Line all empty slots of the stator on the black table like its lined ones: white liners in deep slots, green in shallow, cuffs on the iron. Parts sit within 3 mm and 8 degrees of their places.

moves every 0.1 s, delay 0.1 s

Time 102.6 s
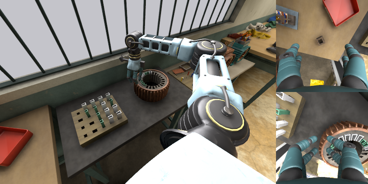C546 R494610377501600493548505588023t519481631i519520631m481519631r481481631e560553341 L365577249500600500566500575112t519566631i519434631m481434631r481566631e393533178 E451546

R437499449502556498500e460492510
R436499450501556498500
R436499451501556498500
R435499452501556499500
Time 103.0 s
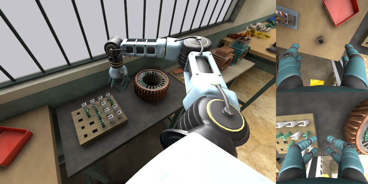C546 R473610360501600496591501541023t519481631i519519631m481519631r481481631e548551344 L365577249500600500566500575112t519566631i519434631m481434631r481566631e393533178 E451546

R435499454502557499500
R436500456502557499500
R439500460502556499500e438494490
R444500464502555500500
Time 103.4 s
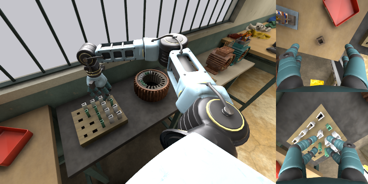C546 R452610345501600497598499478023t519481631i519519631m481519631r481480631e528549345 L365577249500600500566500575112t519566631i519434631m481434631r481566631e393533178 E451546

R453500471502550500500
R462502477502543501500
R474510484501531501500
R484520490501521501500
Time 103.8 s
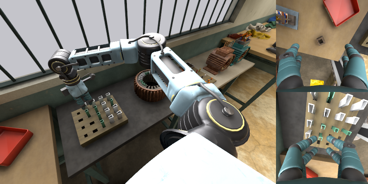C546 R435610334501600499569499427023t519481631i519519631m481519631r481480631e511548340 L366577249500600500566500575112t519566631i519434631m481434631r481566631e394533178 E451546

R492529495500511501500
R497534498
R500531499
R502523499
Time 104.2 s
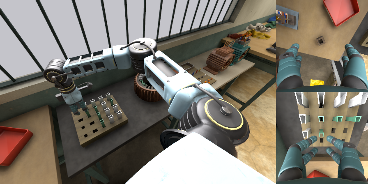C546 R430619332500600500554500416023t519481631i519519631m481519631r481480631e505552338 L366577249500600500566500575112t519566631i519434631m481434631r481566631e394533178 E451546

R502513500
hold
hold
hold
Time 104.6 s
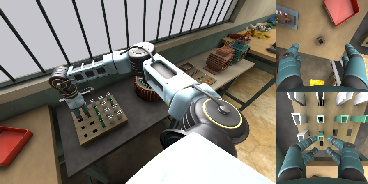C546 R430625332500600500554500416023t519481631i519519631m481519631r481481631e505554338 L366577249500600500566500575112t519566631i519434631m481434631r481566631e394533178 E451546

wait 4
R502499501
hold
hold
R501500500
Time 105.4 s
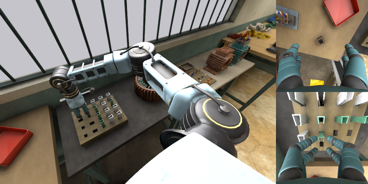C546 R430625332500600500554500416023t519481631i519519631m481519631r481480631e505554338 L366577249500600500566500575112t519566631i519434631m481434631r481566631e394533178 E451546

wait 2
Rt500504500i500494500m500494500r500505500
hold
Rt500504500i500494500m500494500r500505500
Rt500504500i500494499m500494499r500505500
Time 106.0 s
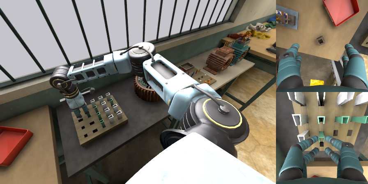C546 R430625332500600500554500416015t519484631i519515632m481515631r481484631e505554338 L366577249500600500566500575112t519566631i519434631m481434631r481566631e394533178 E451546

Rt500504500i500494500m500494500r500505500
Rt500499500i500499500m500495500r500505500
Rm500495500r500505500
R501500499500501500500m500495500r500505500
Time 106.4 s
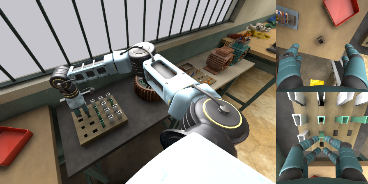C546 R430625332500600500554500416012t519485631i519513632m481509631r481490631e505554338 L366577249500600500566500575112t519566631i519434631m481434631r481566631e394533178 E451546

Ri500499499r500505500
Rt500503499i500494498m500497499r500503499
Rt500506498i500489496m500492496r500507496
Rt500510497i500484494m500487493r500512493
R501494500t500510496i500485493m500487492r500513493
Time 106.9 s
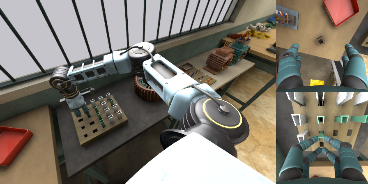C546 R430625332500600500553500415011t519484631i519511631m481506631r481493631e505554338 L366577249500600500566500575112t519566631i519434631m481434631r481566631e394533178 E451546

R501484500t500510496m500487493
R501468500i500485493
R502450500
R502437500500502500500
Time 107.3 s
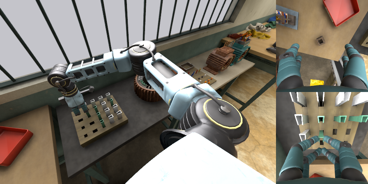C546 R430621332500600500553500415009t519486630i519511631m481505630r481494630e506553338 L366577249500600500566500575112t519566631i519434631m481434631r481566631e394533178 E451546

R504434501500506500500
R509444505500512500500
R518463511500519500500
R531480518500526499500e526488508
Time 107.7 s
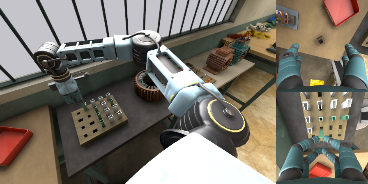C546 R431601333499600500548500412009t519486630i519511631m481505630r481494630e508544339 L366577249500600500566500575112t519566631i519434631m481434631r481566631e394533178 E451546

R544492525500532499500
R557497532499536499500
R569499537499538500500
R578500541499539500500
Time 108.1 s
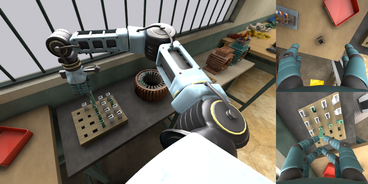C546 R443595340500600500517500401009t519486630i519511631m481505630r481494630e520541342 L366577249500600500566500575112t519566631i519434631m481434631r481566631e394533178 E451546

R583500542499539499500
R584500542499539499500
R585501542499538499500
R586501542499538499500
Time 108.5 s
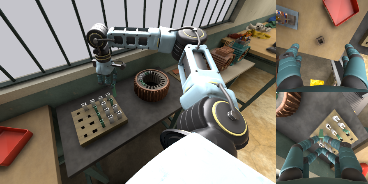C546 R469595354499600499472499404009t519486630i519511631m481505630r481494630e545545344 L365577249500600500566500575112t519566631i519434631m481434631r481566631e393533178 E451546

R587500542499538499500
R586500541499539499500
R584500539500539499500
R578501535500537499500
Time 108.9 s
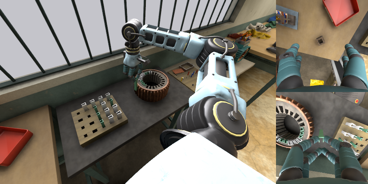C546 R497595368498600498434497425009t519486630i519511631m481505630r481494630e567551337 L365577249500600500566500575112t519566631i519434631m481434631r481566631e393533178 E451546

R568501530500534500500
R554502523500528500500
R540505516500521500500
R526507510500514499500
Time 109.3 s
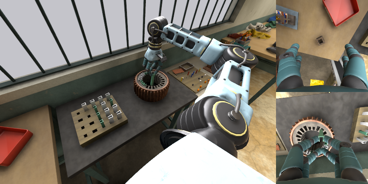C546 R520596379496600498410496457009t519486630i519511631m481505630r481494630e579555330 L365577249500600500566500575112t519566631i519434631m481434631r481566631e393533178 E451546

R514508505
R506507502
hold
R500501499
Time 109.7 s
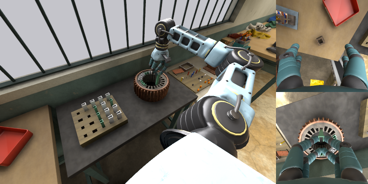C546 R527598382497600498405496469009t519486630i519511631m481505630r481494630e581556328 L365577249500600500566500575112t519566631i519434631m481434631r481566631e393533178 E451546

hold
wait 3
R500499498
R499499498
hold
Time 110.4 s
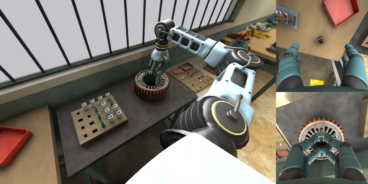C546 R527599382497600499405497468009t519486630i519511631m481505630r481494630e581556328 L365577249500600500566500575112t519566631i519434631m481434631r481566631e393533178 E451546

hold
hold
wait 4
R500503498499500499500
R499506498
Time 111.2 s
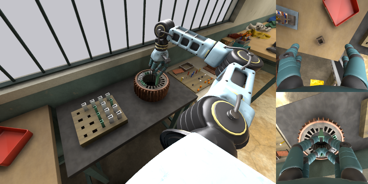C546 R526599382497600499405497468009t519486630i519511631m481505630r481494630e581556328 L365577249500600500566500575112t519566631i519434631m481434631r481566631e393533178 E451546

R499508498499500498500
R499507499499500499500
R500506499
R500506499
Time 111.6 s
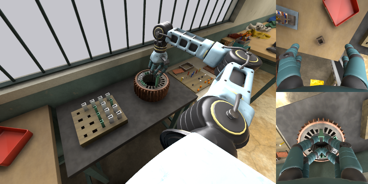C546 R526602382499600497405498468009t519486630i519511631m481505630r481494630e580555329 L365577249500600500566500575112t519566631i519434631m481434631r481566631e393533178 E451546

R500506499
R501505498
R501504499
hold
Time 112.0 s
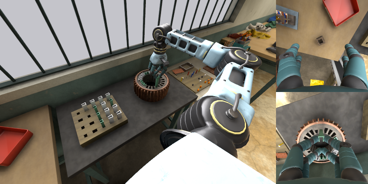C546 R526603382499600497405498468008t519486630i519511631m481505630r481494630e580556329 L365577249500600500566500575112t519566631i519434631m481434631r481566631e393533178 E451546

hold
hold
R500502499
R500503499
hold
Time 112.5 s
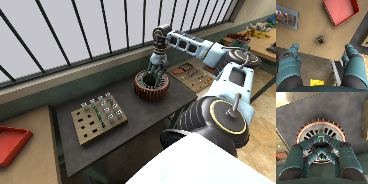C546 R526604382499600497405498468008t519486630i519511631m481505630r481494630e580556329 L365577249500600500566500575112t519566631i519434631m481434631r481566631e393533179 E451546

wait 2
R501498499
R501494499
R500491499
R500488499
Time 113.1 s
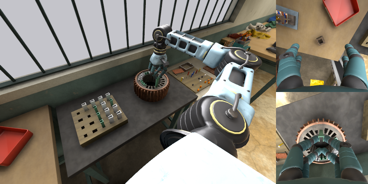C546 R526604381499600497405498468009t519486630i519511631m481505630r481494630e580556329 L365577249500600500566500575112t519566631i519434631m481434631r481566631e393533178 E451546

hold
R500492498
hold
hold
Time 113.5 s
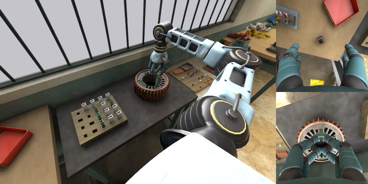C546 R526601381499600497405498468009t519486630i519511631m481505630r481494630e580555329 L365577249500600500566500575112t519566631i519434631m481434631r481566631e393533178 E451546

hold
hold
hold
hold
hold
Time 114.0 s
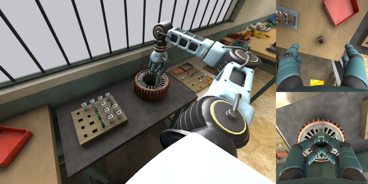C546 R526601382499600497405498468009t519486630i519511631m481505630r481494630e580555329 L365577249500600500566500575112t519566631i519434631m481434631r481566631e393533178 E451546

R500501499
R501502499
R501503498
R501502498
R500503499
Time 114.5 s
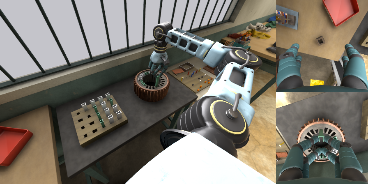C546 R526602381499600497405498468009t519486630i519511631m481505630r481494630e580555329 L365577249500600500566500575112t519566631i519434631m481434631r481566631e393533178 E451546

R500504499
R500505499
R500505499
R501504499
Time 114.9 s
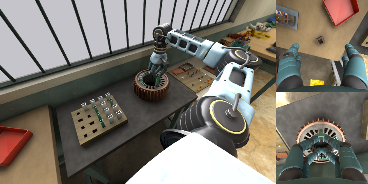C546 R526603382499600497405498468009t519486630i519511631m481505630r481494630e580555329 L365577249500600500566500575112t519566631i519434631m481434631r481566631e393533178 E451546

hold
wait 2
R500502499
R500504499
hold
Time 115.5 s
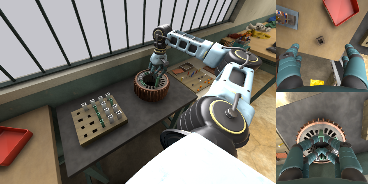C546 R526604382499600497405498468008t519486630i519511631m481505630r481494630e580555329 L365577249500600500566500575112t519566631i519434631m481434631r481566631e393533179 E451546

hold
hold
hold
R501498499
R501494499
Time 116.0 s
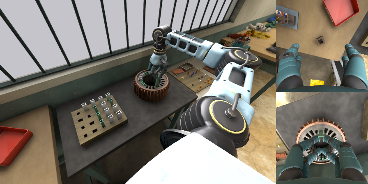C546 R526604382499600497405498468008t519486630i519511631m481505630r481494630e580556329 L365577249500600500566500575112t519566631i519434631m481434631r481566631e393533179 E451546

R501491499
R500488499
R500489498
hold
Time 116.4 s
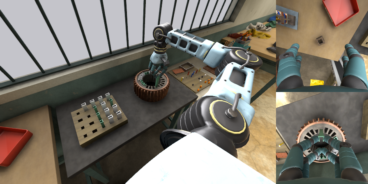C546 R526602381499600497405498468009t519486630i519511631m481505630r481494630e580555328 L365577249500600500566500575112t519566631i519434631m481434631r481566631e393533178 E451546

hold
hold
hold
hold
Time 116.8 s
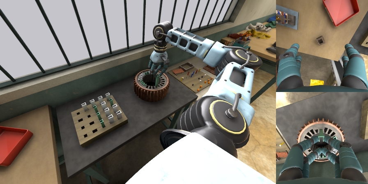C546 R526601381499600497405498468009t519486630i519511631m481505630r481494630e580555329 L365577249500600500566500575112t519566631i519434631m481434631r481566631e393533178 E451546

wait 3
R500501499
R500502499
R500502499
R501502499
